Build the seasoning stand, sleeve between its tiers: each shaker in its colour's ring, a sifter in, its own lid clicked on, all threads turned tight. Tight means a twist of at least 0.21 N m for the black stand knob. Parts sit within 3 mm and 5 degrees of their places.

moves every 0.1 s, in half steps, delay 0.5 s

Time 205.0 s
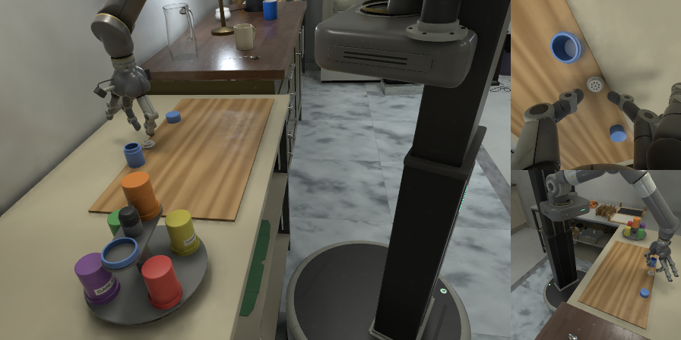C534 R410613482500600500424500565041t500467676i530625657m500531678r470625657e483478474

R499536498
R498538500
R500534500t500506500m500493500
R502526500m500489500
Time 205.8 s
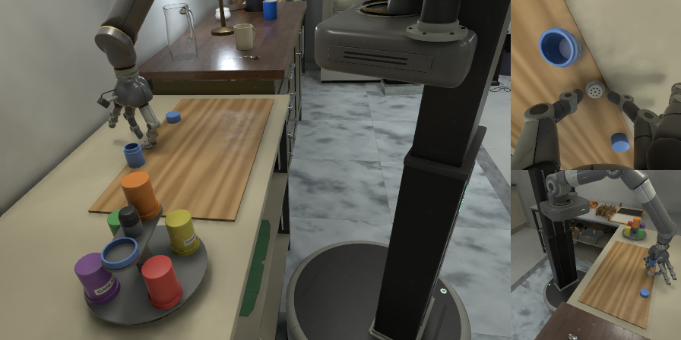C534 R409621482500600500424500565041t500467676i530625657m500531678r470625657e481482474

Rt500506498i500493506m500490497r500493506
Rt500507498i500493506m500490497r500493506
Rt500508498i500492506m500490497r500493506
R500498500i500492506m500489497r500492506
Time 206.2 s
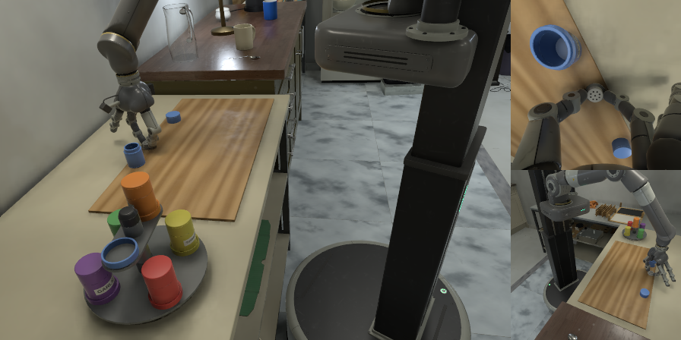C534 R410623482500600500424500565027t500473676i530625657m500523679r470625657e480485474

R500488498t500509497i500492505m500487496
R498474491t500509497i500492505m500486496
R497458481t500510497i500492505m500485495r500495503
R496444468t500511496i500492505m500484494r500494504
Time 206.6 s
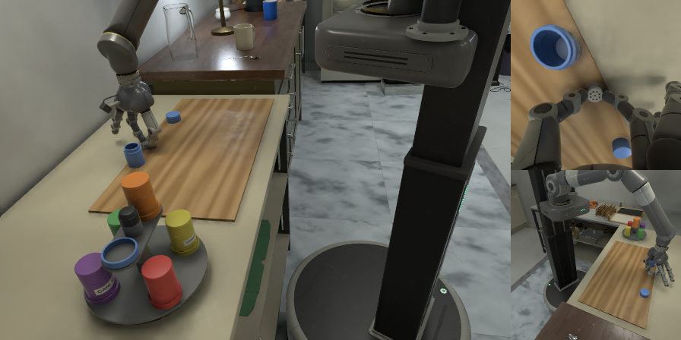C534 R410623482500600500424500565024t500474676i530618662m500521677r470618662e480485474

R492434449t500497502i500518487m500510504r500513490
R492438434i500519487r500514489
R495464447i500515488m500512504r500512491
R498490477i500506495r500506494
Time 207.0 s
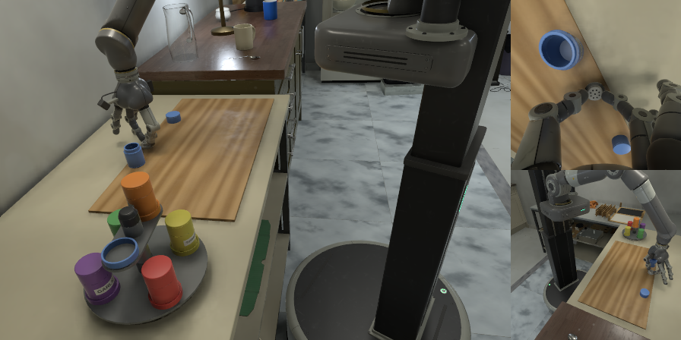C534 R409618480500600500424500565007t500480674i530607670m500511675r470610668e481481472

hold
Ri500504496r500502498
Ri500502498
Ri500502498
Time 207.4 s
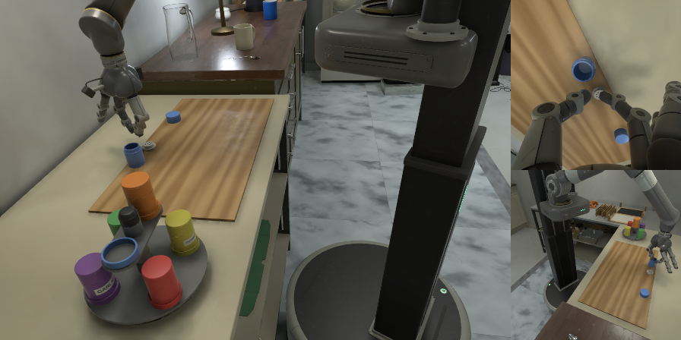C534 R408607469499600500424499565016t500479675i530622660m500518678r470620661e483473467

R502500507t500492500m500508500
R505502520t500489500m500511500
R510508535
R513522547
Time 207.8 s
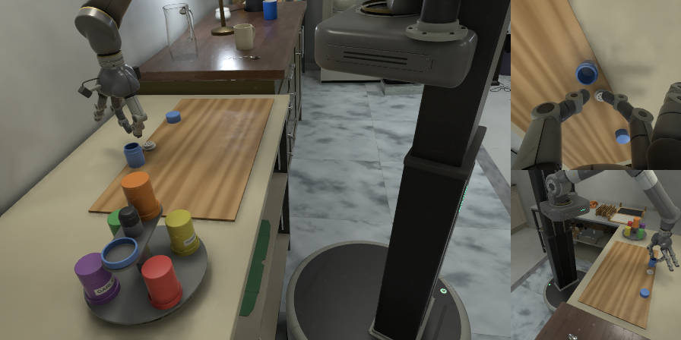C534 R408606468500600500424500565020t500477676i530623658m500521678r470624657e482473465

R513530547
R510528533
R506518518
R502508507
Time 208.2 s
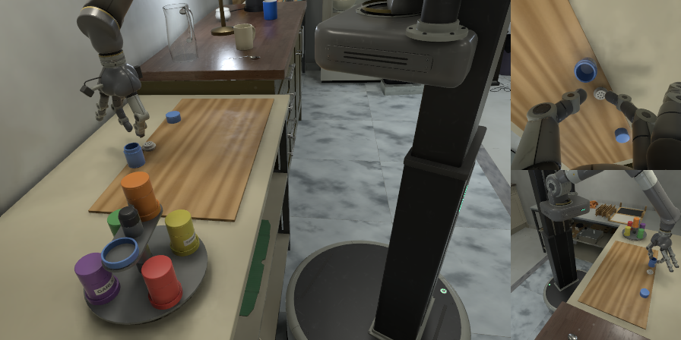C534 R408607470500600500424500565035t500470676i530623659m500529678r470625657e483473466

hold
hold
R502518500
R502534500
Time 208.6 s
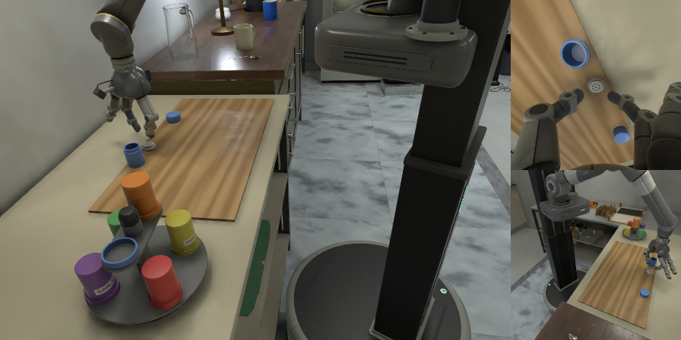C534 R411613479500600500424500565041t500467676i530623659m500532678r470625657e483476471

R500540500
R500534502t500504500i500502498m500496500
R502528500t500511500m500489500
R500518500t500503499i500501499m500495499r500499501
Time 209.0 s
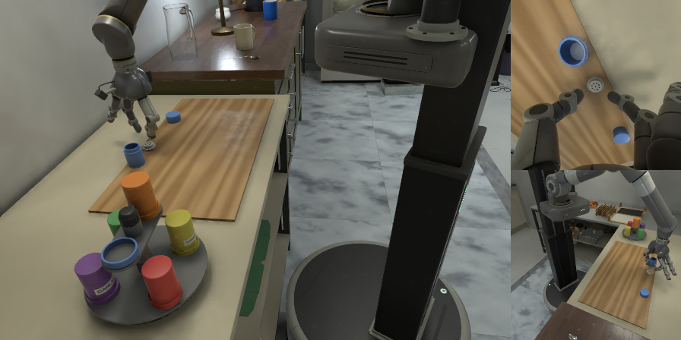C534 R411613479500600500424500565041t500467676i530623659m500532678r470625657e483476472

R500510500t500502500i500502498m500498500r500501500
Rt500501500m500498500
Rt500506499i500501499m500491498r500496503
Ri500499501m500492498r500495504
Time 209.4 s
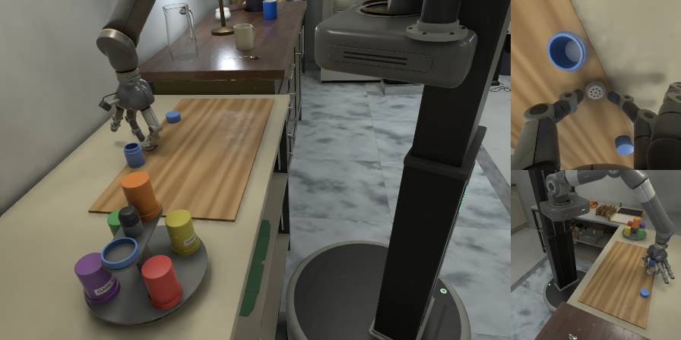C534 R411622479500600500424500565034t500470676i530622659m500527678r470625657e480483472

Rt500506499i500498502m500493498r500496503
Rt500506498i500497502m500492497r500499501
R500500500t500507498i500496503m500490497r500500499
R500492498t500507498i500496503m500489497r500500499
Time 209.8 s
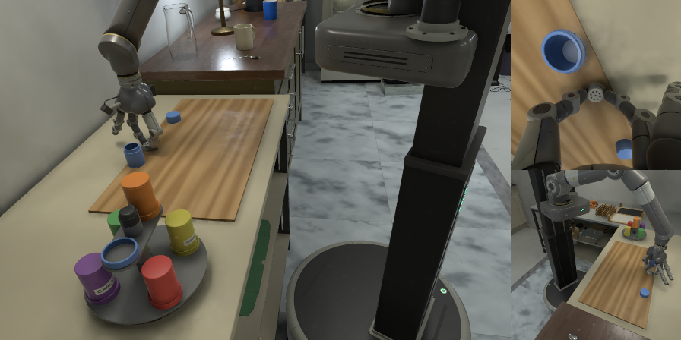C534 R411623479500600500424500565026t500473676i530621660m500523678r470623659e480484472

R499480496t500508498i500493505m500488497r500498502
R497462487t500509497i500492505m500487496r500492505
R495448478t500510497i500493505m500486495
R491436461t500511496i500493505m500484494r500492505
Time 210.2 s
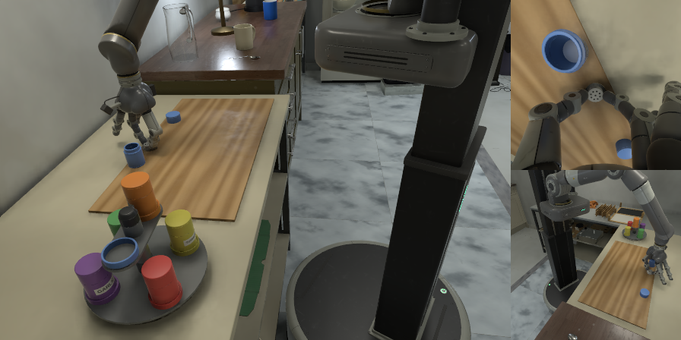C534 R411623479500600500424500565024t500474676i530618663m500522677r470615665e480483472

R491434446i500493504m500483494r500492505
R487450437i500496502r500492505
R487476437t500511497i500498501
R490496450i500496502r500496502
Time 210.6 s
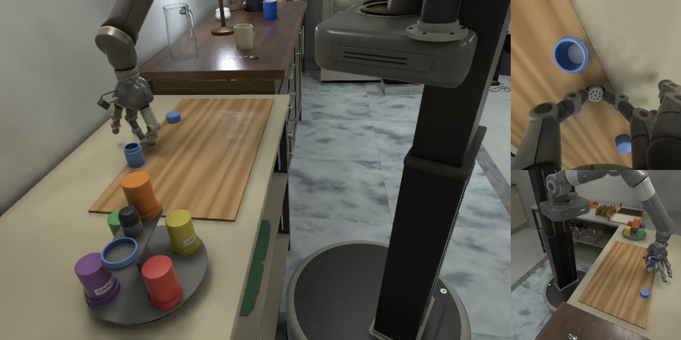C534 R410616477500600500424500565023t500475675i530609669m500522678r470608669e481478470

R494502466
R498502483
Ri500497501r500498500
hold
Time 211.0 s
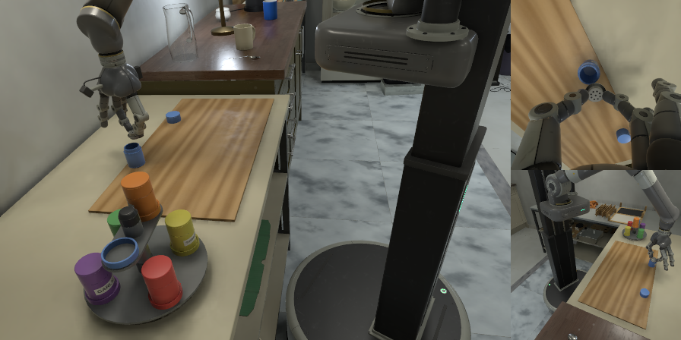C534 R408605464500600500424500565023t500475675i530603673m500522678r470600674e483471462

Rt500511496i500497501r500498501
R500500500
R498506500
R498512500
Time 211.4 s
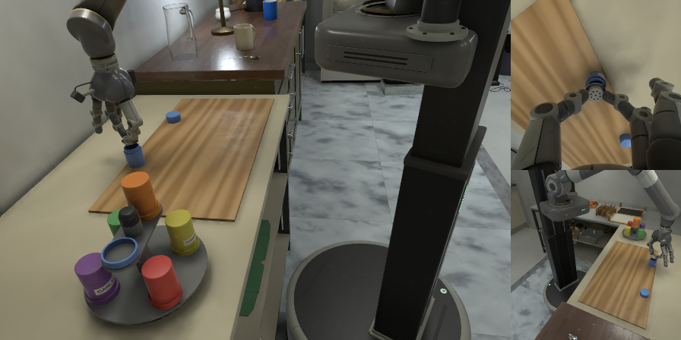C534 R407606459500600500424500565023t500475676i530599675m500522678r470597676e482472460

R500516500
R500516500502500500500
R500514500
R500512500t500508497i500499500m500487495
Rt500503499m500495499
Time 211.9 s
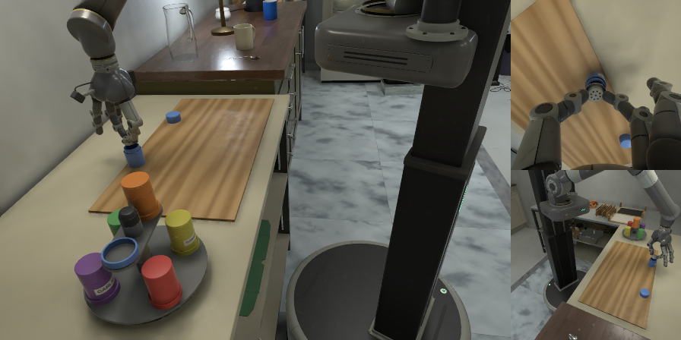C534 R407607459500600500424500565023t500476676i530596676m500522678r470595676e481473460

R502504500t500499500i500501500m500501500
Rt500498500i500501500m500502500
R500502500t500497500m500503500
Rt500496500m500504500
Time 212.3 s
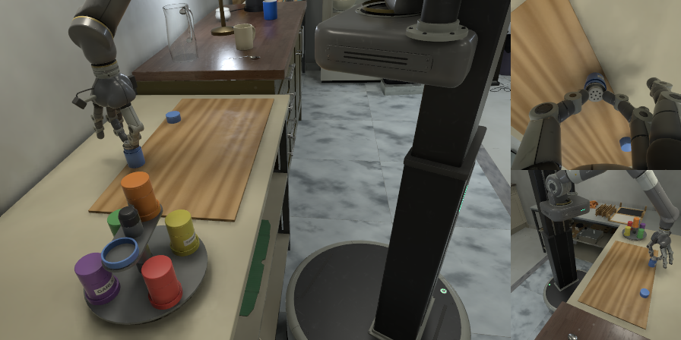C534 R407610459500600501424499565023t500476676i530596676m500522678r470595677e480475459

Rt500493500i500514492m500507500r500514492
Ri500519489m500507500r500522487
Rt500497500i500519488m500504500r500523486
R500492500i500514490m500501500r500515489
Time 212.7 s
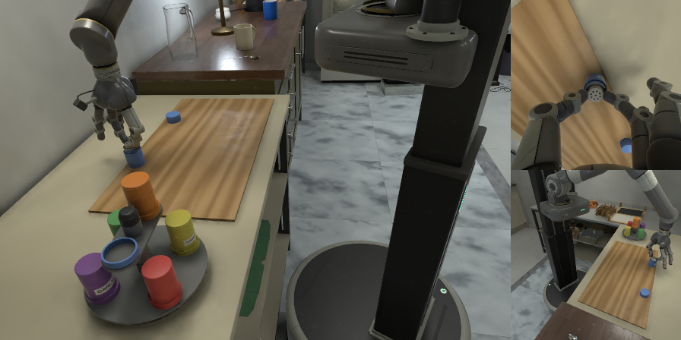C534 R407611459500600501424499565026t500474676i530596676m500523678r470595677e480475459

R501478502i500510492r500508493
R503464513t500492500i500507494m500508500r500505496
R507456531t500490500m500509500r500505496
R511460554m500508500r500505496
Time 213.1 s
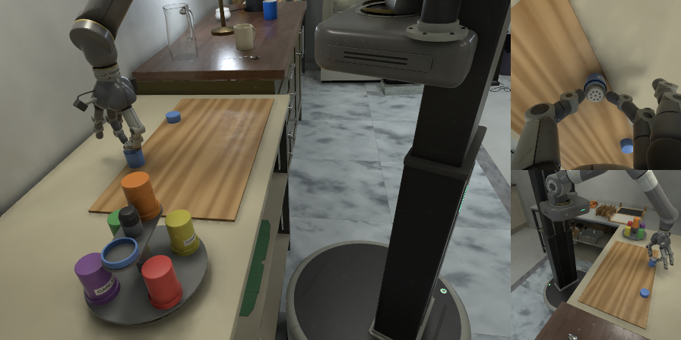C534 R407611459500600501424499565040t500467676i530611668m500531678r470612667e480476459

R518476579i500501499
R521494592
R520506596498500500500
R520510596e512510561
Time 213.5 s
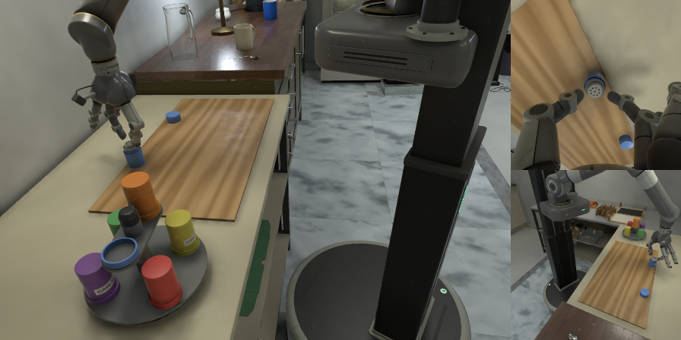C534 R407607460500600501424499565043t500466676i530622659m500533678r470620661e482472460

R520510596e512512559
R520510596
R520512596
R520514596
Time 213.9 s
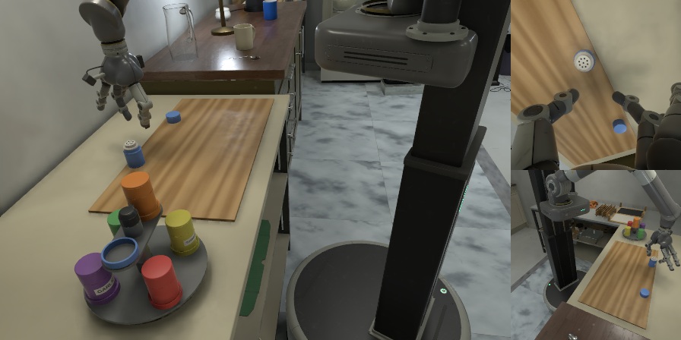C534 R410601476500600501424499565059t500458676i530624657m500540678r470624657e486468468

R520518594
R520524585
R515530572
R510534552
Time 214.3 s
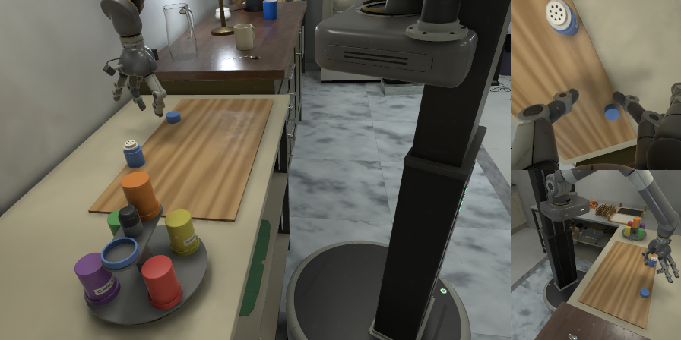C534 R415603497500600500424500565059t500457676i530624657m500540678r470624657e489470480

R506530532
R504520517
hold
hold
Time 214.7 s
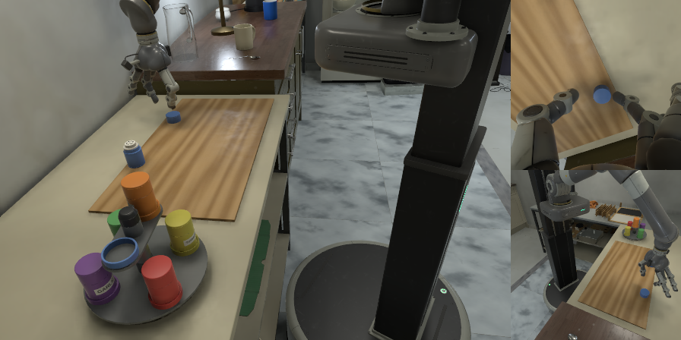C534 R419607517500600500424500565059t500457676i530624657m500540678r470624657e491475491

hold
hold
R500518500
R502536499
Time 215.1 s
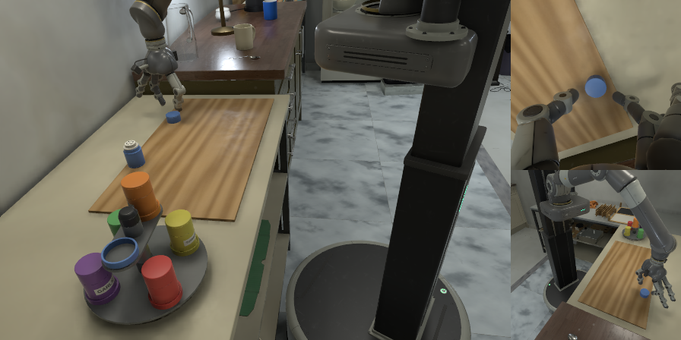C534 R421614525500600500424500565059t500457676i530624657m500540678r470624657e491482495

R502542499
R500534500500500500500t500504500m500496500
R500526500t500512500m500488500
R500520500t500506499i500498502m500490498r500498501
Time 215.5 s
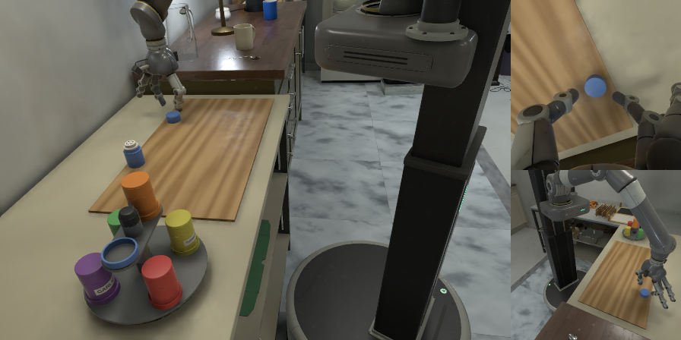C534 R421614525500600500424500565059t500457676i530624657m500540678r470624657e491482495

Rt500502500i500501500m500498500r500500499
Rt500505499i500500501m500493499r500501500
Rt500516496i500494505m500477494r500497503
Rt500526492i500492507m500463486r500495505
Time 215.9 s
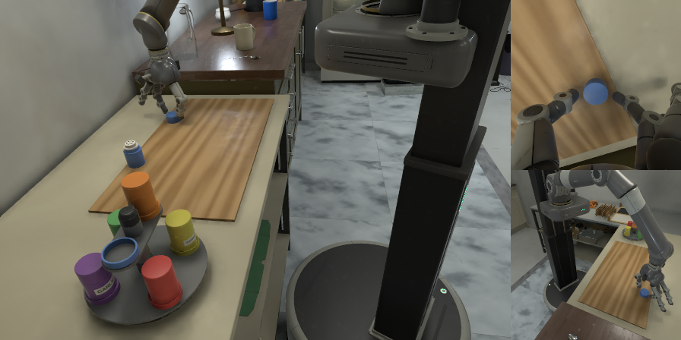C534 R421622525500600500424500565056t500459676i530624657m500538678r470624657e489488496

Rt500528490i500491507m500461483r500492506
Ri500494504m500461484r500492506
Rt500525492i500495503m500463486r500492506
R500492498t500524492i500499501m500464486r500492505
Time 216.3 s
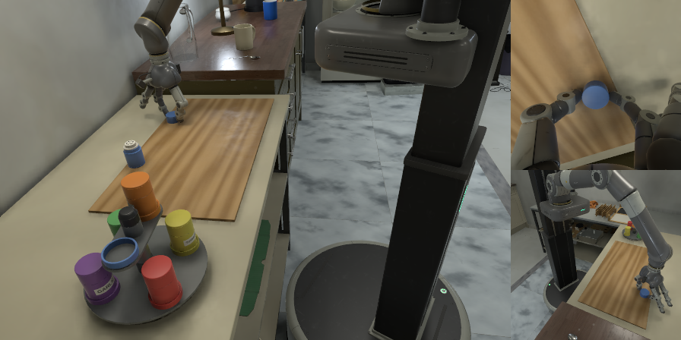C534 R421624525500600500424500565044t500465676i530625657m500532677r470624657e489489496

R499480494i500502499m500465486r500492505
R496464483t500523493m500465487r500492505
R491454469i500501499m500466487r500492505
R489452444r500492505
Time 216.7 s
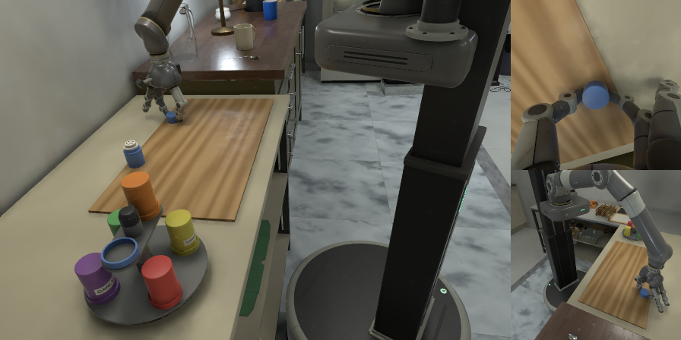C534 R421624525500600500424500565040t500466675i530610669m500531677r470616664e489489496

R484454422t500522493r500492504
R481462409i500497502r500495502
R480468406
R480474404r500498501
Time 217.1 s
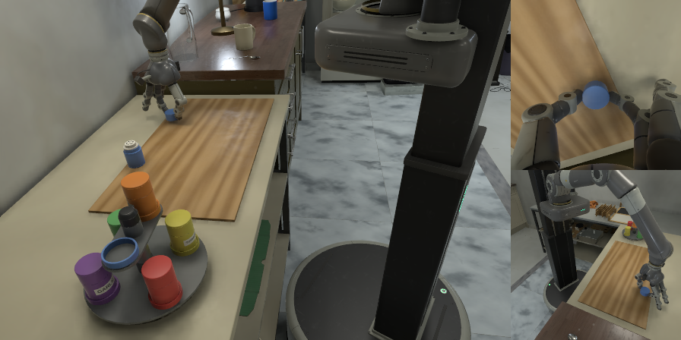C534 R421620523500600500424500565041t500466675i530608670m500531677r470606670e489485495

R480474404
R480474404i500500499e493482455
R480476404
R480478404i500499500m500467487
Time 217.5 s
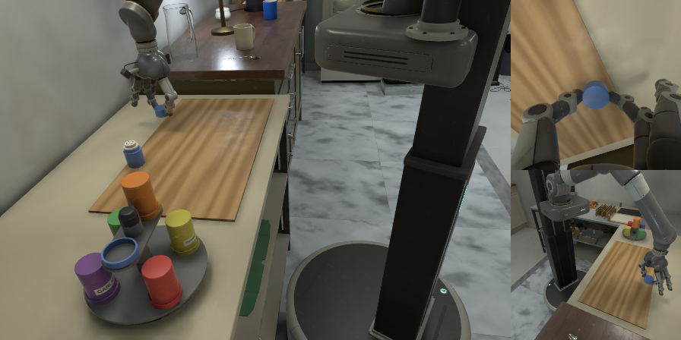C534 R417610508500600500424499565041t500466675i530607671m500531677r470597676e488475486

R480482406i500494503
R482494415
R484506430
R491516452i500496502m500466487
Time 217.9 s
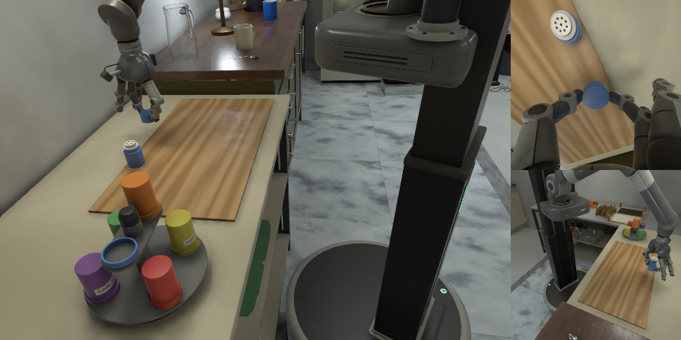C534 R413604487500600500424500565041t500466675i530604673m500531677r470595676e486470475

R495518472
R497510487
hold
hold
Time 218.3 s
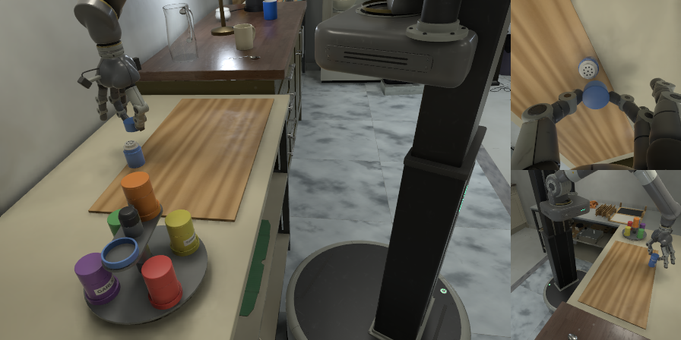C534 R408601465500600500424500565041t500466675i530599675m500531677r470595676e484469462

R500512500
R500524500500500502500
R500528500
R501524502
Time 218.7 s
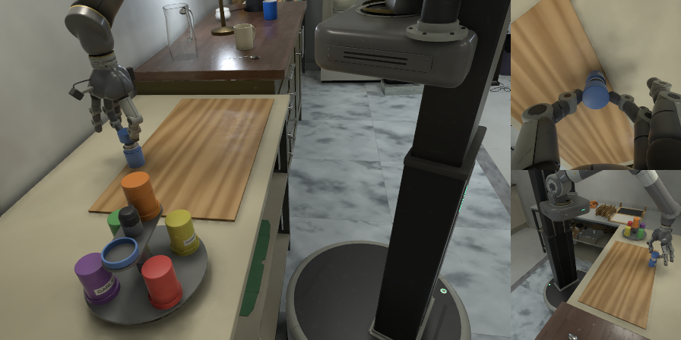C534 R407604459500600500424500565041t500466675i530596676m500531677r470595676e482471460

R502520500
R500518500
R500516500
R500514500
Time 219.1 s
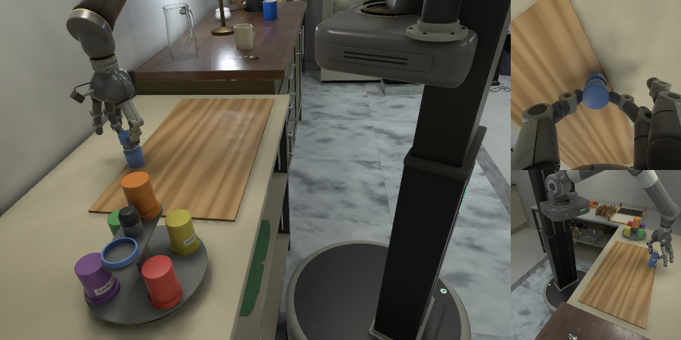C534 R407608459500600500424500565041t500466675i530596676m500531677r470595676e481473460

R502516500
R502520500
hold
hold
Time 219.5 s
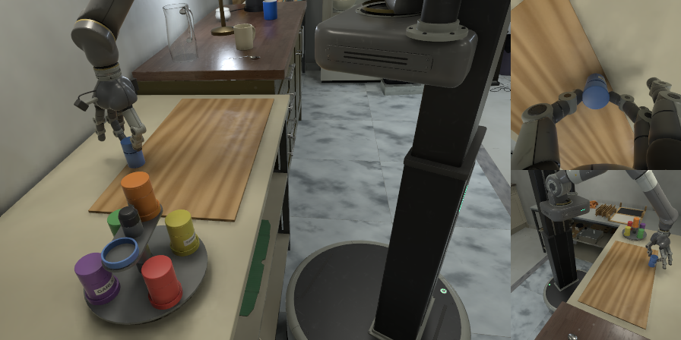C534 R407612459499600500424500565041t500466675i530596676m500531677r470595676e480476460

R500508500t500523493i500499500m500465487
R502496500
R502488500
R500482500
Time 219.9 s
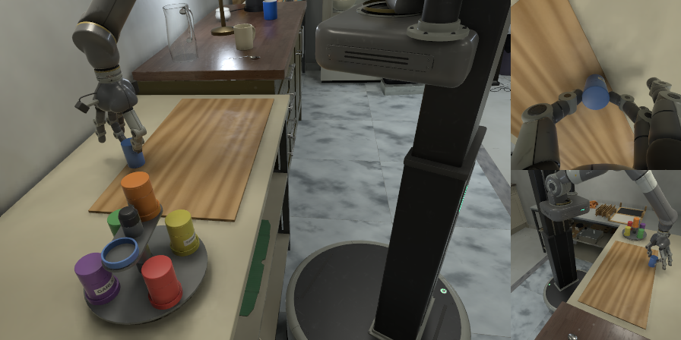C534 R407613459499600500424499565040t500466675i530596676m500531677r470595676e480476460

R500484500
hold
hold
Rm500466487
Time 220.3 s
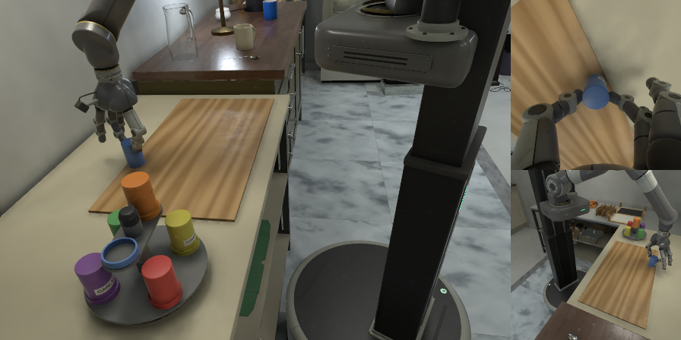C534 R407612459499600500424499565041t500466675i530595676m500531677r470595676e480476460

hold
R500496498
R502488492
R506476483
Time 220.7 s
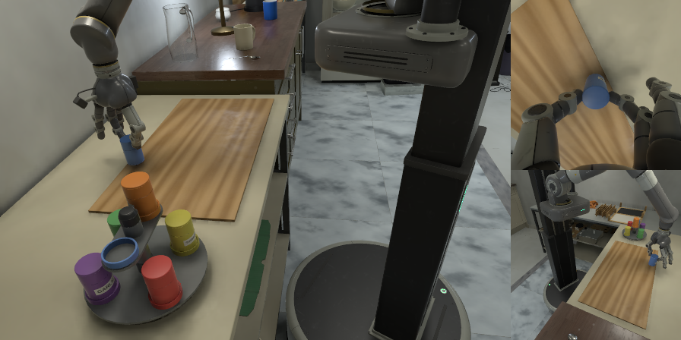C534 R407610459499600500424499565041t500466675i530595676m500531677r470595676e481474460

R510462469
R514454452
R520450429
R526448414500500498500
R529448408
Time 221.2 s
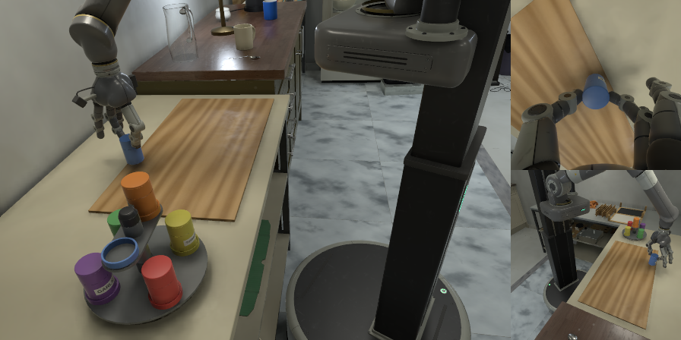C534 R407608458499600500424500565041t500466675i530595676m500531677r470595676e481473459

R529450406
R527450406
R527450408
R529450408e527470465
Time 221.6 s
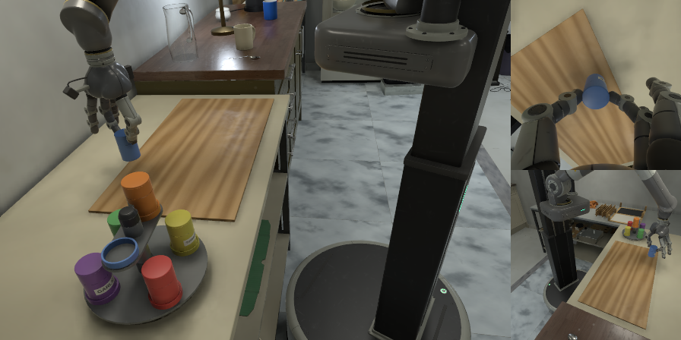C534 R411596443499600500424499565041t500467675i530595676m500531677r470595676e486462451

R529450406
R527450408
R527450406
R527450406
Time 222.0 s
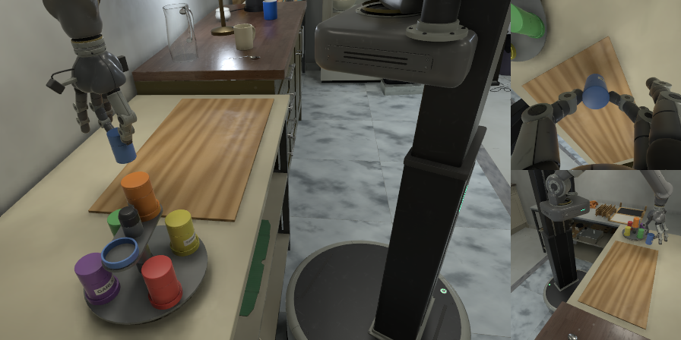C534 R417587425499600500424499565041t500467675i530595676m500531677r470595676e491456443

R529452406
R527452406
R528460404
R529478400
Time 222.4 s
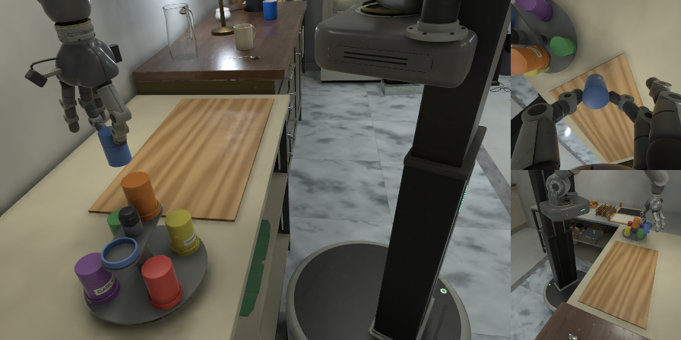C534 R423574401499600500424499565041t500467675i530595676m500531677r470595676e499448432

R530494396
R532508397
R530516402
R525526417
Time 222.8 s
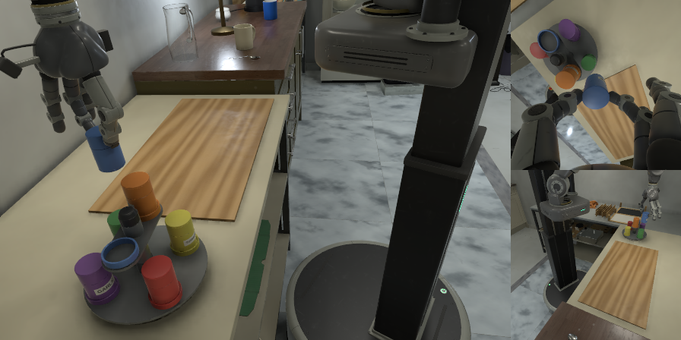C534 R430564380499600500424499565041t500467675i530595676m500531677r470595676e504445423

R519530439
R512528460498500500500
R508518477
R504508491
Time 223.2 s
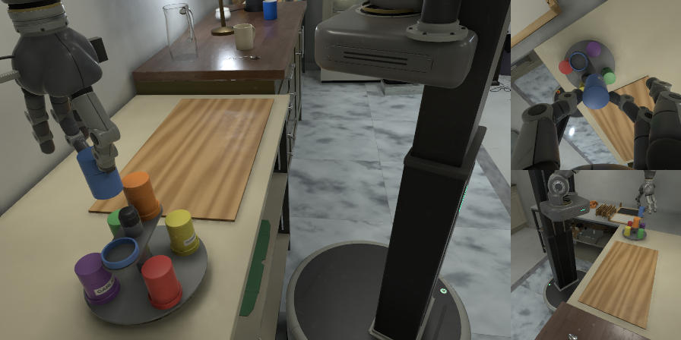C534 R435565360500600501424500565041t500467675i530595676m500531677r470595676e505448415

hold
hold
hold
R500500500
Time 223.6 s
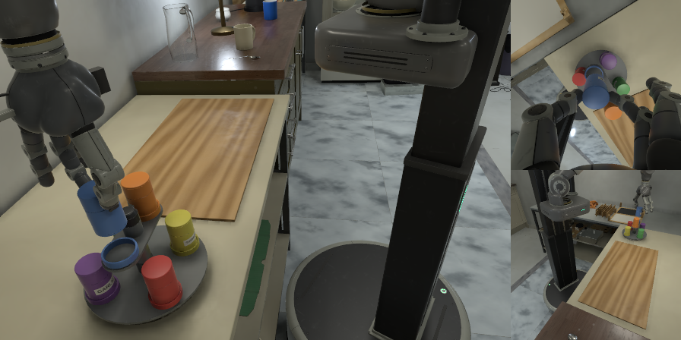C534 R439571348500600501424500565041t500467675i530595676m500531677r470595676e504454406

hold
R500512500
R498528500502500500500
R498538500
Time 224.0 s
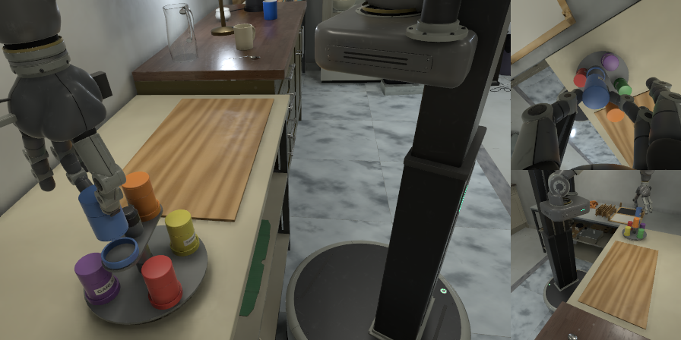C534 R439571347500600500424500565041t500467675i530595676m500531677r470595676e503454406

R500538500501500502500
R500530500
R502520500
R500514500
R500514500
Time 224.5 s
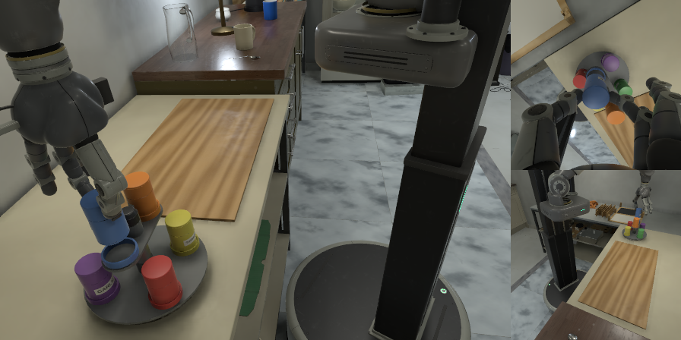C534 R439574347500600500424500565041t500467675i530595676m500531677r470595676e502456405

R502514500
R502512500
R500508502
hold
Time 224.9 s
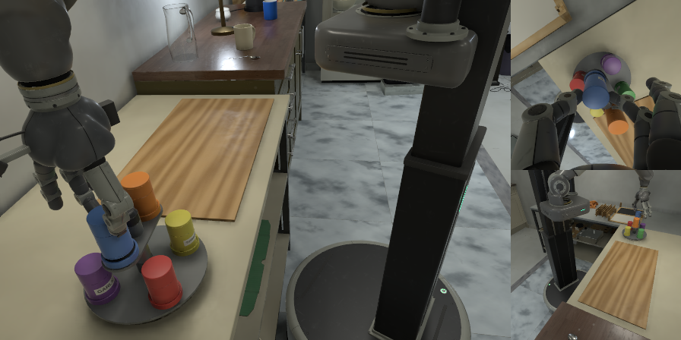C534 R439581347499600501424499565041t500467675i530595676m500531677r470595676e501459403

hold
Rt500519495m500471490
R500500500t500508498m500487497
Rt500499500m500501500
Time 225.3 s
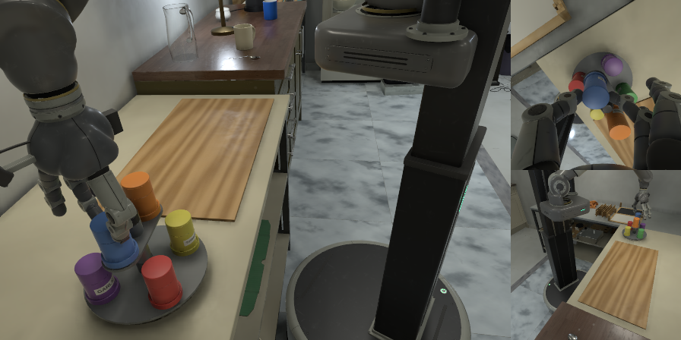C534 R439584347499600501424499565041t500467675i530595676m500531677r470595676e500461402

Rt500498500m500502500
Rt500497500m500502500
Rt500496500m500503500
Rt500494500i500512494m500506500r500512494
Rt500496500i500517491r500519490
R502490500i500517490r500518489
R502478500i500516489r500513491
R503460503i500513490r500506495
